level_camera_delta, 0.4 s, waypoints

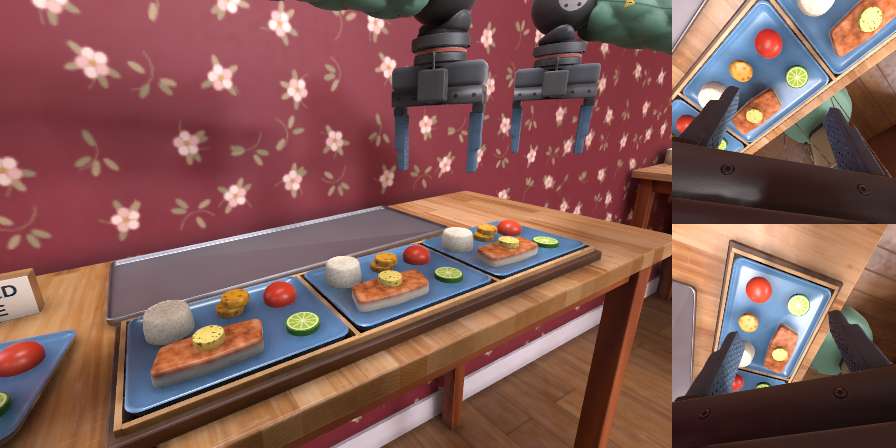R 347 72 601, 0 100 0, 87 0 -48, 80. L 133 73 483, 0 100 -1, 89 0 -45, 80. Camera 1115, -1 31 95, 100 5 0

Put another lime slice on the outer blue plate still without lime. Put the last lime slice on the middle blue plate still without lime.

R501498519500500500500 L491497515500500500500
